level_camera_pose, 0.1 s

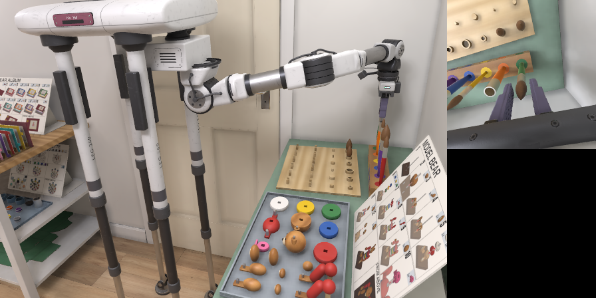R 555 428 1199, -1 100 -1, 35 1 94, 28. Base. Camera 615, -3 41 91, 100 6 0
R639607550499600499535501594028 B500500500

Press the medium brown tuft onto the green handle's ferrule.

R639607550499600500535501594030
